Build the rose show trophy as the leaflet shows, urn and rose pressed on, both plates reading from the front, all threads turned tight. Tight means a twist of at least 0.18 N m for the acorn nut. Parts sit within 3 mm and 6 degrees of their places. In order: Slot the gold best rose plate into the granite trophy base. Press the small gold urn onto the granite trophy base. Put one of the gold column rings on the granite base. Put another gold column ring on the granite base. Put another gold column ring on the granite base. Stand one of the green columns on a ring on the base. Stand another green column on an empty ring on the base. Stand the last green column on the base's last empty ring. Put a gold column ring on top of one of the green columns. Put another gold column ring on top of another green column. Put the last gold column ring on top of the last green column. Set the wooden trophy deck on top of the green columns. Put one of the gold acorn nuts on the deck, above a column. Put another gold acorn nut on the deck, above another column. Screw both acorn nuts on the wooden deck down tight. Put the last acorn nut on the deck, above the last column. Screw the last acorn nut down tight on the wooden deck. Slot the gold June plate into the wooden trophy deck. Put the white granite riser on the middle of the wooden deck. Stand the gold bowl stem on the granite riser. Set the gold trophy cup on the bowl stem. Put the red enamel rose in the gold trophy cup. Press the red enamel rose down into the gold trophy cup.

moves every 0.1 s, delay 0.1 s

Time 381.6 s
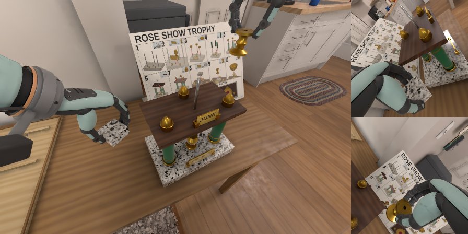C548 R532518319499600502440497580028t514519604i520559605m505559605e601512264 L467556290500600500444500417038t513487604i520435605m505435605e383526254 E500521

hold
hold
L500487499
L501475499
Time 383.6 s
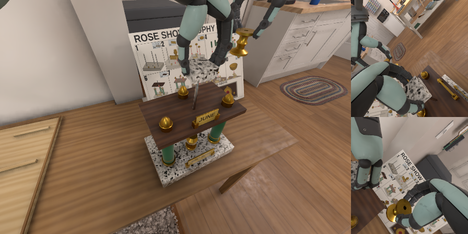C548 R532518319498600502440497580028t514519604i520559605m505559605e600512264 L510527300499600501411499455038t512487604i521435605m505435605e425517279 E500521

hold
L499500499
L500502499500499500500
Rt500514497m500494499 L500502499
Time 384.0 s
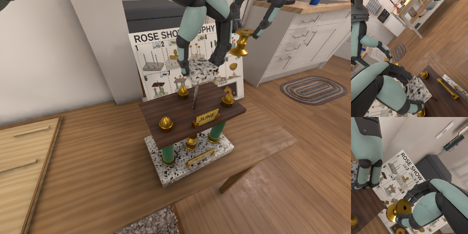C548 R532518319498600502440497580028t514519604i520559605m505559605e600512264 L510527300499600501411500455038t512487604i521435605m505435605e425517279 E500521

L499502499
L499503498
L499503498t503480496i499509499
L499502499
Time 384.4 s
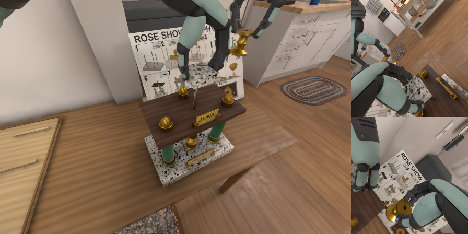C548 R532518319498600502440497580028t513519604i520559605m505559606e600512264 L510530300499600501411500454038t512487604i521435605m505435605e425518279 E500521

L500502499
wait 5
L499498498
hold
hold
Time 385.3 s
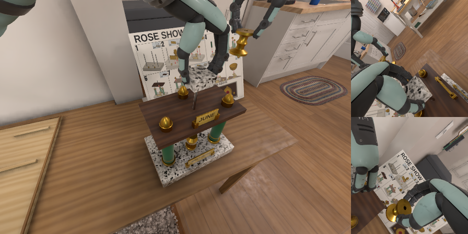C548 R532518319498600502440497580028t513519604i520559605m505559606e600512264 L510531300499600501411500454038t514487604i520435606m505436605e424519279 E500521

L499510499
L499522499500501499500
L499528499499501499500
L499528499499501499500t500480496
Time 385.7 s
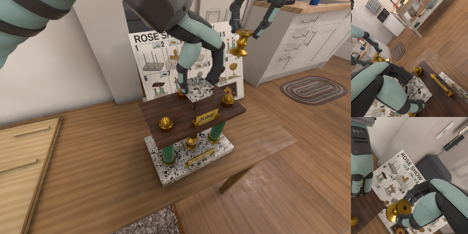C548 R532519319498600502440497580028t513519604i520559605m505559606e600512264 L510538300500600501411500455038t514487604i520435606m505436605e423522280 E500521

L499522499
L499515499
L500507499
hold
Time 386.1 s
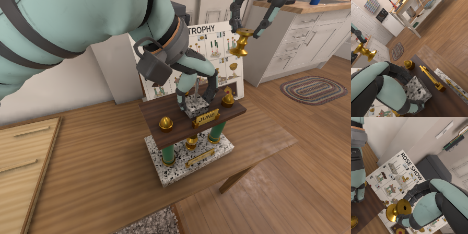C548 R532518319498600502440497580028t513519604i520559605m505559606e600512264 L510547300500600500411500455038t513487604i520435606m505435605e421529281 E500521

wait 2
L499498499t500490499i499505500m500505499
Lt500499500i500500501m500501500
Lt500501500i500499500m500499500
L499496499t500501500i500498500m500498500
L499485499t500502500i500498499m500498500
L500472498t500502500i500497500m500497500
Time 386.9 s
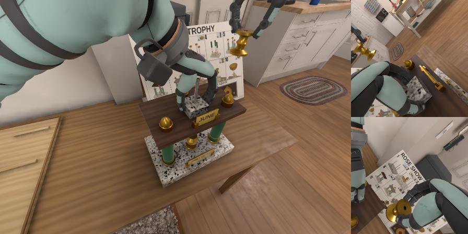C548 R532519319498600502440497580028t513519604i520559605m505559606e600512264 L510547301500600500411500455042t513489605i520434606m505434605e421530281 E500521

Rt502513497i498492499m500493498 L500459498t500506500i500494500m500494500
L497454499
L484468502500497500500
R498499498 L469488506500494500500i500499499
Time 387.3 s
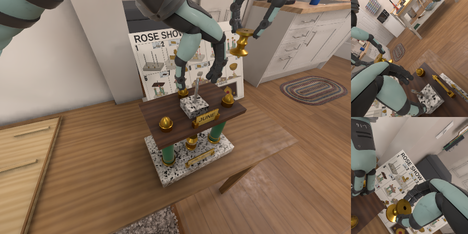C548 R532518319498600502440497580028t513519604i520559606m505559606e600512264 L509531301500600500411500455052t513493605i520428606m505428605e423520279 E500521

R490498493 L460507508500492500500e469514494
R481497485 L457520508500491500500e463521492
R473497477 L456525508500491500500
R467497472499500499500 L457526508501492500500
